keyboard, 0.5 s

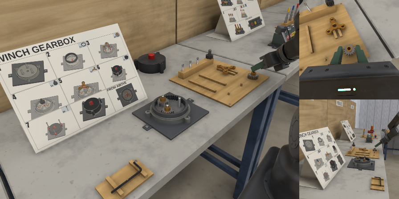R 413 407 819, -30 67 68, 91 0 40, 35. Camera 464, -3 55 84, 100 6 0

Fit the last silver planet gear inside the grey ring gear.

> a5 f24 w12
